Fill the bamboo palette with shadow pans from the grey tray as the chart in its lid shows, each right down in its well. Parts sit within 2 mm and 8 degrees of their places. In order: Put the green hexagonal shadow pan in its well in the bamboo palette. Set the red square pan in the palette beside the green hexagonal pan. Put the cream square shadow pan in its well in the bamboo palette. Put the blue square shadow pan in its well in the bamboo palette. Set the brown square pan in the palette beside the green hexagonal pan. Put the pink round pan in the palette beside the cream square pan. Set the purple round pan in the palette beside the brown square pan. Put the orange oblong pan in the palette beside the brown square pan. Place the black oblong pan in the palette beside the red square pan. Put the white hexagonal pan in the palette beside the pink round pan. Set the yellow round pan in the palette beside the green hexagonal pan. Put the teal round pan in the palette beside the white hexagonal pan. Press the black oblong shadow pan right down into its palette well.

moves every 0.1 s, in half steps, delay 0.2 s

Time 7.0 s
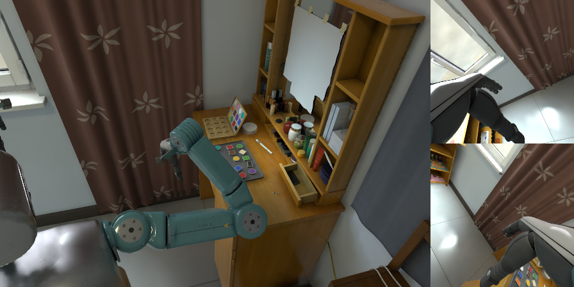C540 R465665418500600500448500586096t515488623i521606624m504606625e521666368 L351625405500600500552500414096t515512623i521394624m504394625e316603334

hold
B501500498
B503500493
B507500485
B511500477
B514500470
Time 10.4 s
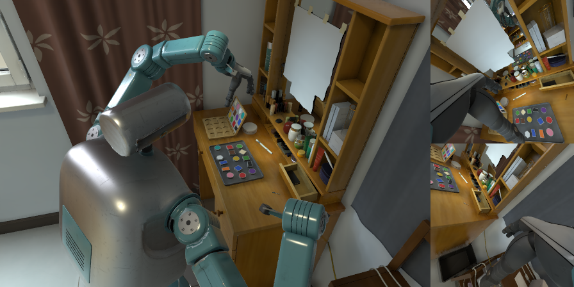C540 R559665352500600500574500568096t515488623i521606624m504606625e522666286 L524626460500600500427500432096t515512623i521394624m504394625e448603480

B506500488
hold
hold
hold
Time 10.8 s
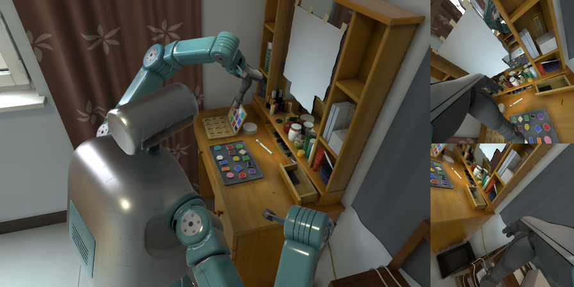C540 R560665348500600500576500565096t515488623i521606624m504606625e520666284 L529626458500600500424500435096t515512623i521394624m504394625e454603481

Lm500501500
Li498500500m500515500
Li496500500m500547485
Li495500500m501555465
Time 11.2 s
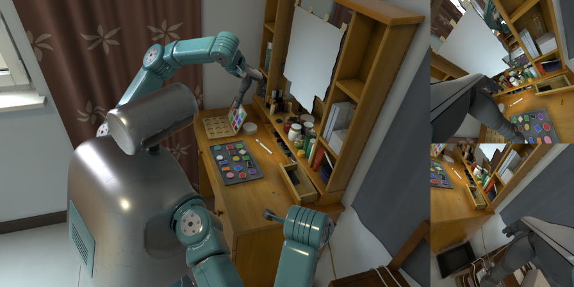C540 R560665348500600500576500565096t515488623i521606624m504606625e520666284 L529625458500600500424500435096t515512623i521394624m504398625e454603481

Lm502542453
Li498500500m502518464
hold
hold
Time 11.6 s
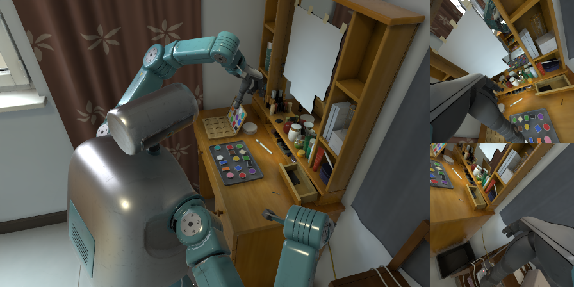C540 R560665348500600500576500565096t515488623i521606624m504606625e520666284 L529625458500600500424500435072t515512623i516396624m506455580e454603481

hold
L499514506t500495501i500505501
L501530516500502500500t500489501i500511501
L500556531500514500500t500487501i500511501
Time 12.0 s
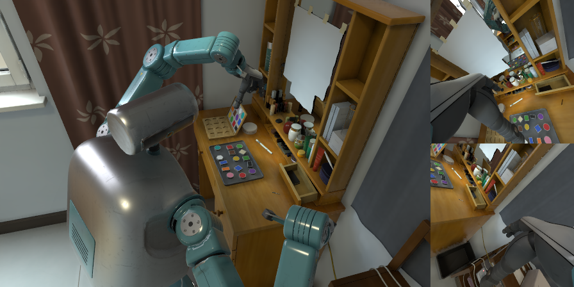C540 R560665348500600500576500565096t515488623i521606624m504606625e520666284 L529626458500600500424500435070t515511623i516396624m506457575e454604482

L500576541500526500500t500487500i500512500
L500590547500534500500t500488500i500513500
L500596549500536500500t500487500i500513500e474562571
L500596549500536500500t500487500i500513500e469564566
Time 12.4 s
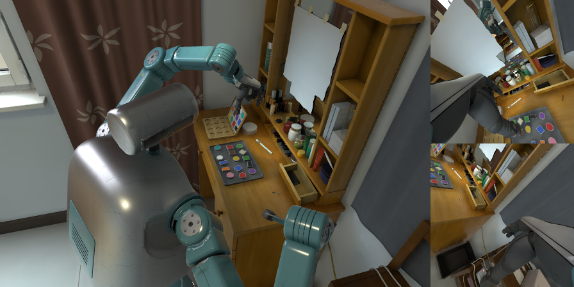C540 R560665348500600500576500565096t515488623i521606624m504606625e520666284 L529641466500600500414500448045t515495624i516412625m506457575e450613495

L500596551500538500500t500499500i500501500e471570559
L500596551500538500500t500491499i500510499m500500498e468574554
L502598551498536500500t500501500i500502500m500499500e469576547
L502596551500536500500t500497500i500504500e469572539
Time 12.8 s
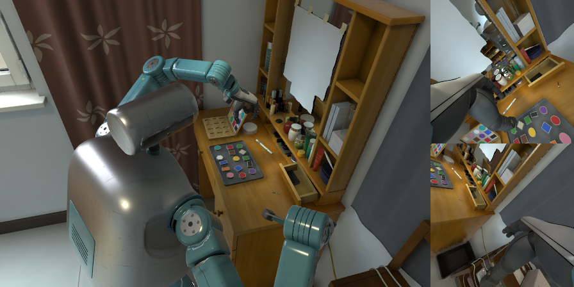C540 R560665348500600500576500565096t515488623i521606624m504606625e521666284 L529662477500600500404500473031t515486624i516422625m506457574e444628508

L500596549500536500500t500497500i500502500m500500501e472566530
L500598551500536500500t501482497i501517497m500500498
L501596553500538500500t500499500i499500500m500501500
L499594553500538500500t499502501i499496501
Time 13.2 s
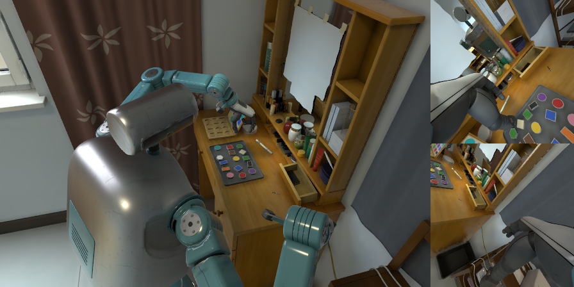C540 R560665348500600500576500565096t515488623i521606624m504606625e520666284 L529682487500600500400500500020t516478624i516431625m506456574e438642515

L501592555500536500500m500500501
L502588557500534500500t500502500
L502578557500532500500
L502554547502526500500
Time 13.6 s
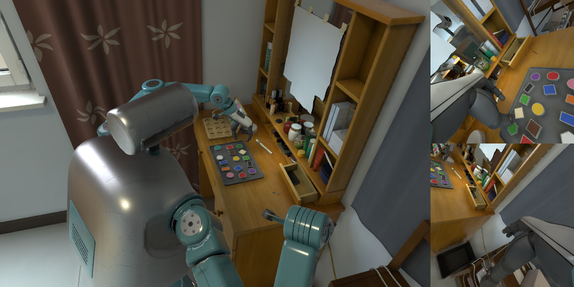C540 R560665348500600500576500565096t515488623i521606624m504606625e520666284 L530702499499600499403500526023t515480625i515427626m506457574e436656517

L501530533502518500500
L500512518
hold
hold
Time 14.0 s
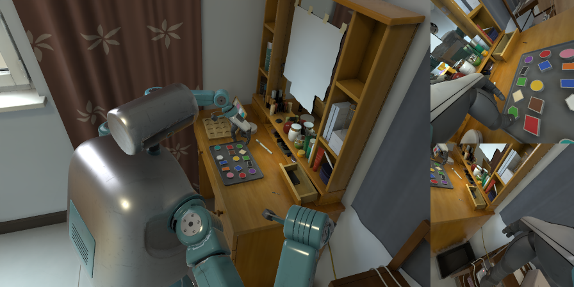C540 R560665348500600500576500565096t515488623i521606624m504606625e520666284 L530710506500600500408500539023t515480624i515427626m506457574e437662516

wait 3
L502498500
hold
L502500500
hold
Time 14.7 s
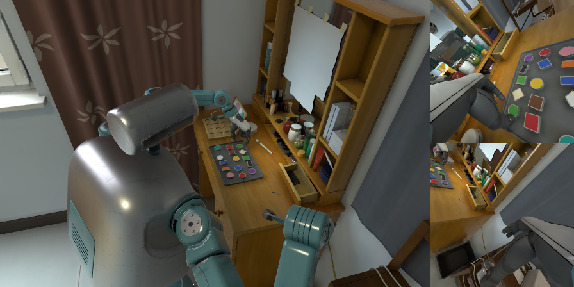C540 R560665348500600500576500565096t515488623i521606624m504606625e520666284 L530710506500600500408500539023t515480624i515427626m506457574e438662516

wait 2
L494502501
L490506500e489496504
L492514500e490500502
L498522500e494506499
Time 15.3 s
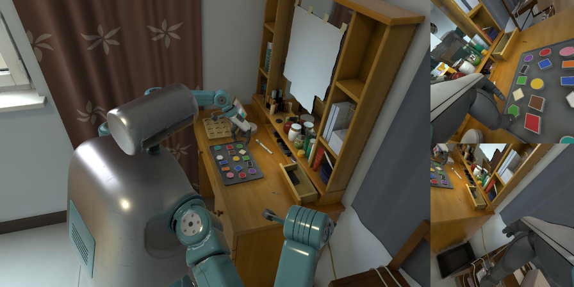C540 R560665348500600500576500565096t515488623i521606624m504606625e520666284 L529710507500600500408500538023t515480624i515427626m506457574e437662516

L500524500
L500520500
L500516500
L500514500
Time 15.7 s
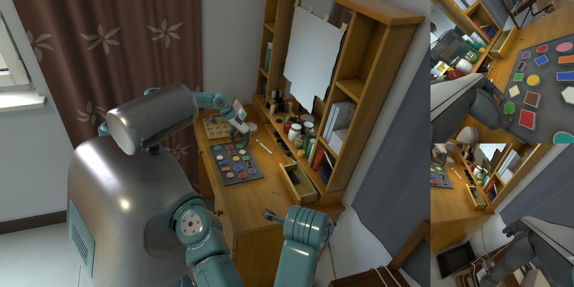C540 R560665348500600500576500565096t515488623i521606624m504606625e520666284 L529714507500600500408500538023t515480624i515427626m506457574e436663516

L500512500
L500510500
L500512500
L500514500i500499500
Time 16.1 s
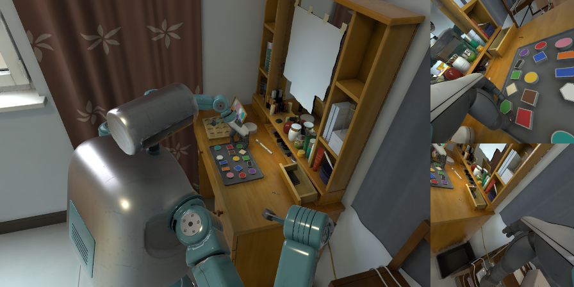C540 R560665348500600500576500565096t515488623i521606624m504606625e520666284 L529717507500600500408500538023t515480624i515427625m506457574e436664516

hold
L498514500i500498500
hold
Lt500500501i500497501
hold
L498510500
L498504500i500497500
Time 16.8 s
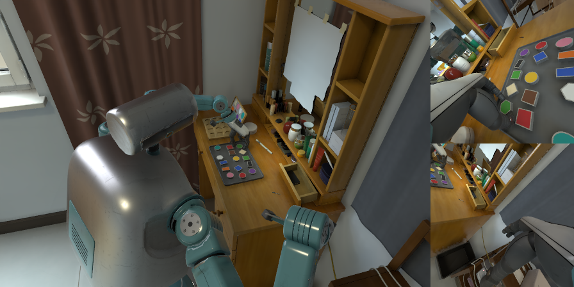C540 R560665348500600500576500565096t515488623i521606624m504606625e520666284 L529717507500600500408500538023t515480625i515428625m506457574e436664516

L498500500
Li500497500
L500500500
Lt500501500
hold
Lt500496499i500502500
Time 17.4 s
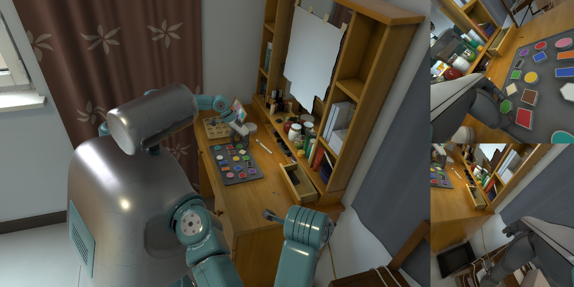C540 R560665348500600500576500565096t515488623i521606624m504606625e520666284 L529717507500600500408500538025t515480625i515425625m506456574e436664516

Lt500493500i500505500
Lt500494500
Lt500496500i500505500
Lt500495500i500505500
Li500505500
Lt500495500i500505500
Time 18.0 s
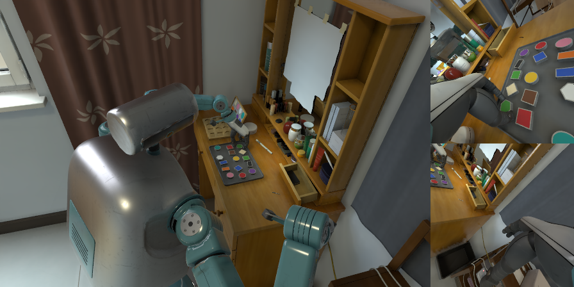C540 R560665348500600500576500565096t515488623i521606624m504606625e520666284 L529717507500600500408500538015t515474625i515430626m506457574e436664516

Lt500498499i500504499
Lt500494498i501507498m500500498
Lt501490497i502511497m500500497
L500498500m500500497
L500486500t501489497m500500497
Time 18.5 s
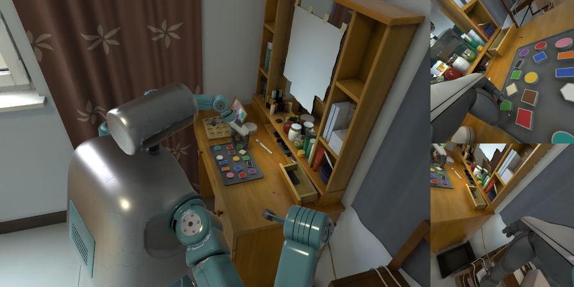C540 R560665348500600500576500565096t515488623i521606624m504606625e520666284 L529717507500600500408500538012t515472624i515433625m506456573e436664516

L497472505500498500500m500500497
L480458523500488500500m500500497
L462454543500478500500
L444462563500470500500m500500497e434474518
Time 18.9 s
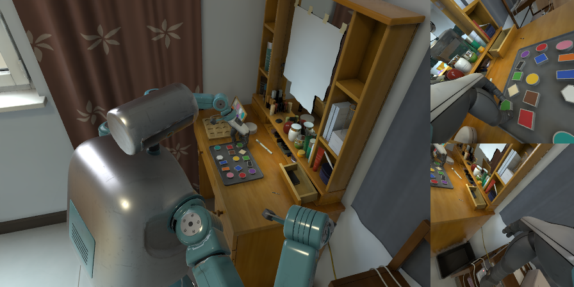C540 R560665348500600500576500565096t515488623i521606624m504606625e520666284 L528713507500600500407500537011t515471624i516433625m506456569e434662517

L432478574500468500500e424480516
L427490581500468500500m500500497e422490510
L427498581498468500500e427496505
L427504581498468500500m500499497e431498502
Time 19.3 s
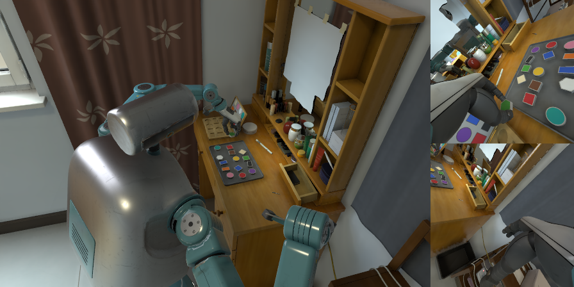C540 R560665348500600500576500565096t515488623i521606624m504606625e520666284 L516706521500600500401500516011t515471624i516433625m507456566e419658520

L427510581500468500500e434500499
L432516577502468500500e444502497
L439522568500470502500e452504494
L455526550500478502500e471506496
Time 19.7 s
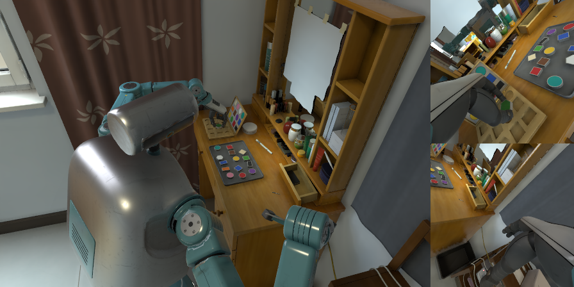C540 R560665348500600500576500565096t515488623i521606624m504606625e520666284 L501707538500600500400500493012t515471624i516433625m507455563e406658520

L474524530500486500500
L488516513
L497506505
hold
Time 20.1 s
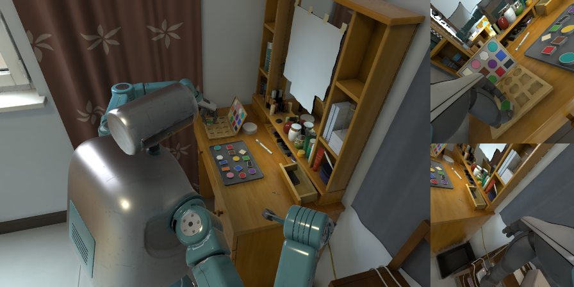C540 R560665348500600500576500565096t515488623i521606624m504606625e520666284 L492712547500600500402500478012t515471624i516433625m507455563e401659519

hold
hold
L502506498500498500500t501495499i500505499
L504510497t501500500i500501500
Lt500501500i500499500
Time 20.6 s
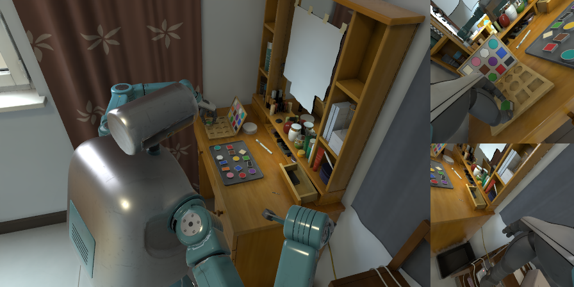C540 R560665348500600500576500565096t515488623i521606624m504606625e520666284 L492712548500600500402500478012t515471624i516433625m507455563e401659519

Lt500502500i501498500
L500500500i500498500
L500498500t499502500i500498500
L502486498t500503500m500500501
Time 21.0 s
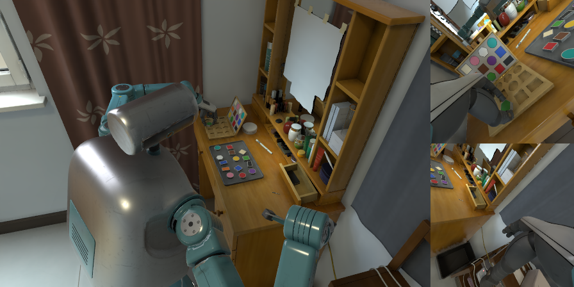C540 R560665348500600500576500565096t515488623i521606624m504606625e520666284 L492714547500600500403500478015t516473624i516431626m507455563e401660519

L506470491t500503500m500501505
L523464463500496500500m500500506
L543468430500494500500i499500500m500500506
L555480411500494500500t500501500m500500506
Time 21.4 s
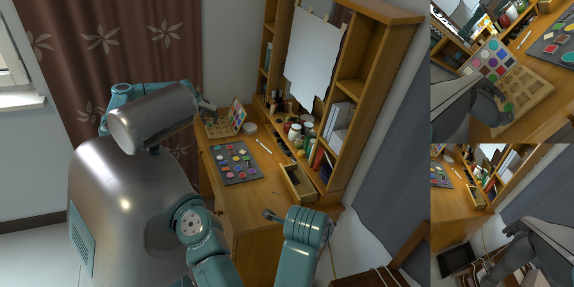C540 R560665348500600500576500565096t515488623i521606624m504606625e520666284 L493710546500600500403500477018t515476624i516429626m507456566e402658520

L558492404500494500500m500501505e542488504
L557500402500492500500m500500502
L557504402500492500500m500500502
L556514407500494500500
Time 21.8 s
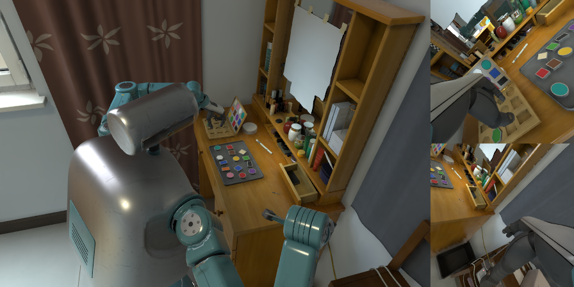C540 R560665348500600500576500565096t515488623i521606624m504606625e520666284 L505706527500600500404500473019t515477624i515429626m507457573e410656520

L551522414500494500500
L536526435498494500500
L522522461e532506497
L509514484e514500499
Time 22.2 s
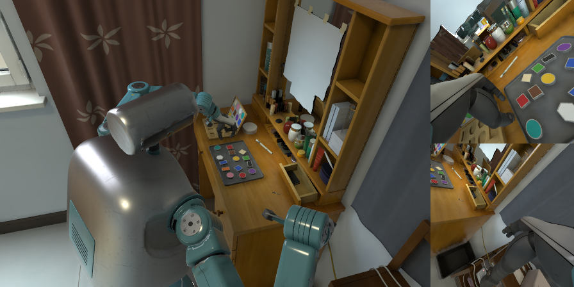C540 R560665348500600500576500565096t515488623i521606624m504606625e520666284 L516709508500600500405500468019t515477624i515429626m507456574e423659520

hold
L500500500
hold
hold
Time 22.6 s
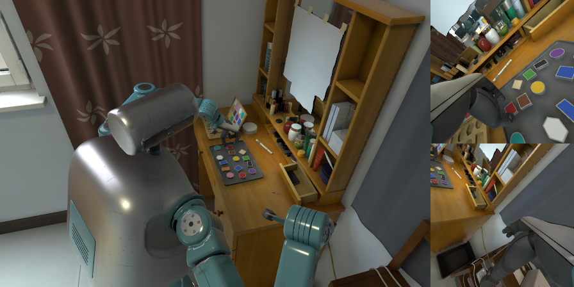C540 R560665348500600500576500565096t515488623i521606624m504606625e521666284 L518712505500600500406500467019t515477624i515429626m507456574e425659519

hold
L498512500
L498524500500498500500
L498524500
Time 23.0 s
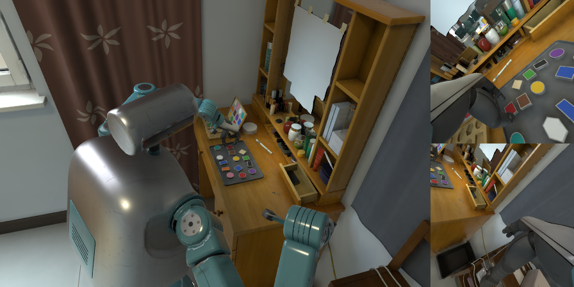C540 R560665348500600500576500565096t515488623i521606624m504606625e520666284 L518713505500600500406500467019t515477624i515429626m507456574e425659519

L500516500
L500508500
L500504500
hold
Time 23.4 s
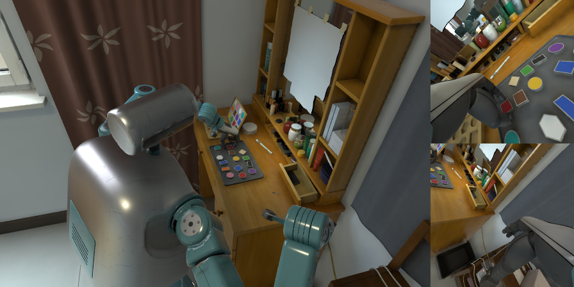C540 R560665348500600500576500565096t515488623i521606624m504606625e520666284 L517716505500600500406499466019t515477624i515429626m507456574e425661519

hold
Lt500497500i500504500
Lt500495500i500506500
Li500506500
Lt499496500i500506500
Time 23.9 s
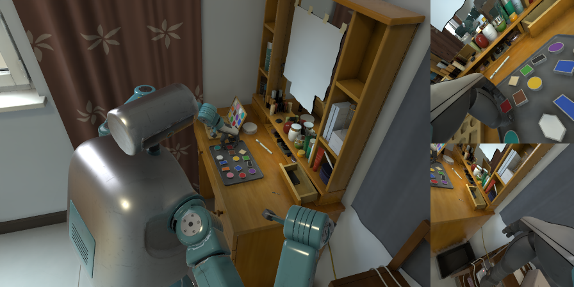C540 R560665348500600500576500565096t515488623i521606624m504606625e520666284 L517717505500600500406500466016t515475624i515432626m507456574e425661519

Lt500499500i500503500
Lt500496499i501506498m500500499
Lt501491498i502510497m500500497
Lt501489497i501511497
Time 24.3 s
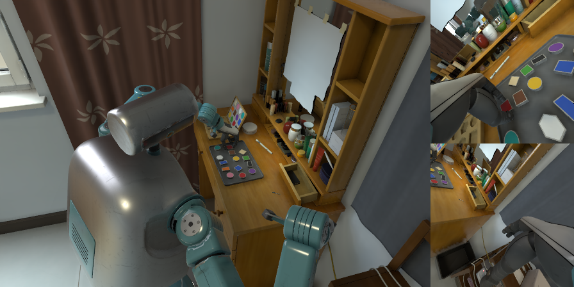C540 R560665348500600500576500565096t515488623i521606624m504606625e520666284 L517716505500600500406500466013t515473625i515434626m507456574e425661519

L500498500i501509497m500500497
L500488500t501489497i501510497m500500497
L499474504m500500497
L488458519502502500500m500500497
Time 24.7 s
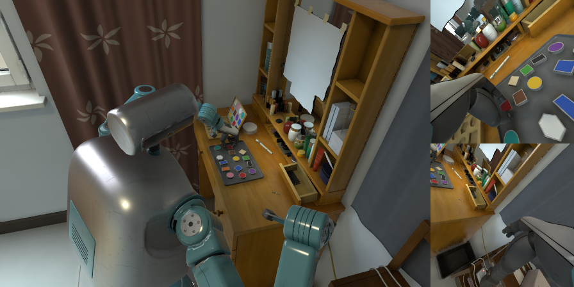C540 R560665348500600500576500565096t515488623i521606624m504606625e520666284 L517716505500600500406500466012t515472624i515435625m507456570e425661519

L471450539500506500500
L456462562500508500500m500500497
L447478578500508500500e435486503
L442496586500508500500m500500497e433492500
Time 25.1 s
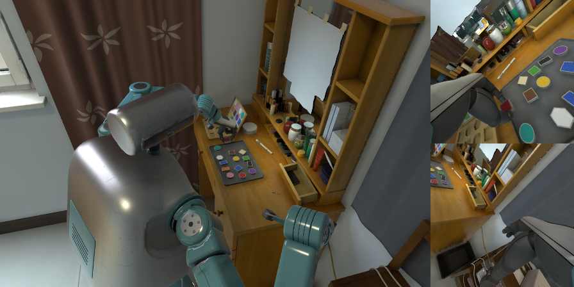C540 R560665348500600500576500565096t515488623i521606624m504606625e520666284 L512707513500600500405500469012t515472624i515435625m507456567e417657520

L442504586500508500500e438500497
L445516579500508500500e452506496
L452526571500508500500m500499498
L464528551
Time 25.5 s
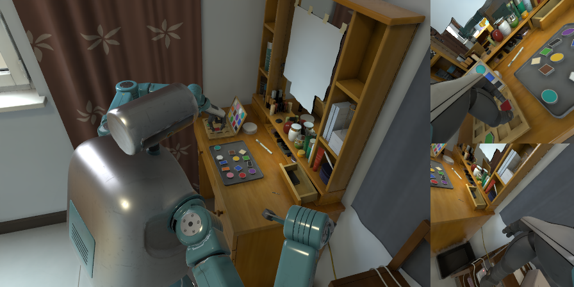C540 R560665348500600500576500565096t515488623i521606624m504606625e520666284 L500707530500600500403500475012t515472624i515435625m507456564e404657520

L478524531500504500500
L493514514
hold
L500500500
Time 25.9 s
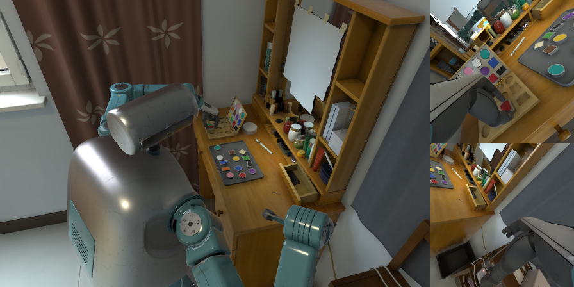C540 R560665348500600500576500565096t515488623i521606624m504606625e520666284 L495712538500600500402500478012t515472624i515435625m507455562e401659519

hold
hold
L502504500t501495499i501505499
L502508500t501500500i500501500
Lt500501500i500499500
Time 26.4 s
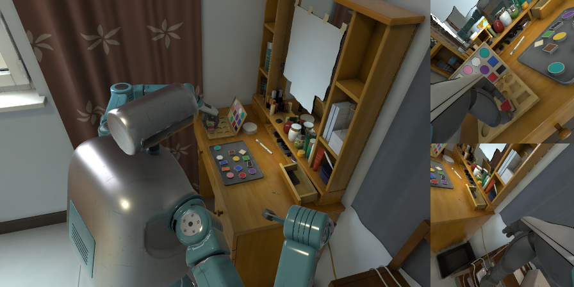C540 R560665348500600500576500565096t515488623i521606624m504606625e520666284 L495713538500600500402500478012t515472624i515435625m507455562e401659519

Lt500502500i500498500
Li500498500
L502498498t500503500i500497500
L504486497i500497500m500500502
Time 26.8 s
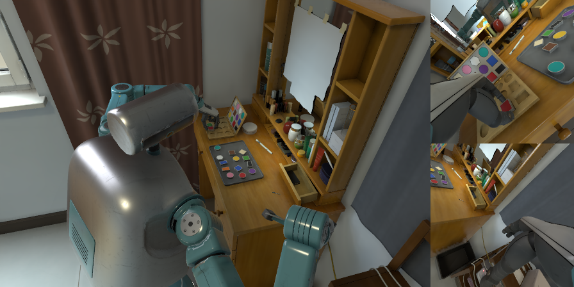C540 R560665348500600500576500565096t515488623i521606624m504606625e520666284 L495713538500600500402500478016t516475624i515433625m507455562e401659519

L509472492500496500500m500501505
L526468470500484500500m500501506
L548472445500474500500i500499500m499500506
L561480430500466500500m499500506
